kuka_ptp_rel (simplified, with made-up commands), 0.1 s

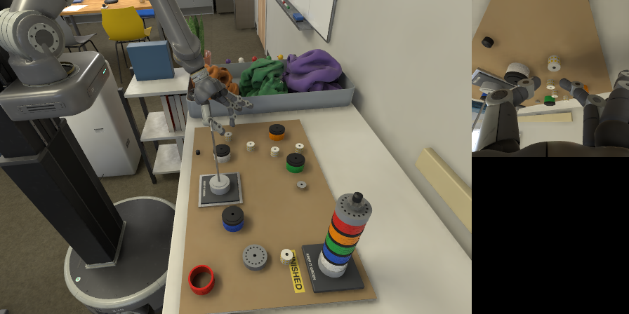R joints -53 50 -39 129 1 -2 -19, 536 22 80, 37 -34 -86, 67 74 -1, 35, tips 0 -31 175, 30 123 159, 0 28 177, -30 122 159. Torso joints 843. Base. Camera 520 -766 626, 4 75 -67, 99 -10 -5

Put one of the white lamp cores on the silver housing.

PTP_REL {A1 -0.11, A2 0.11, A3 0.03, A4 -0.12, A5 0.04, A6 0.11, A7 0.06}
GRIP(38.8)
SET_ring({ring_x 0.0, ring_y 0.8, ring_z -1.4})
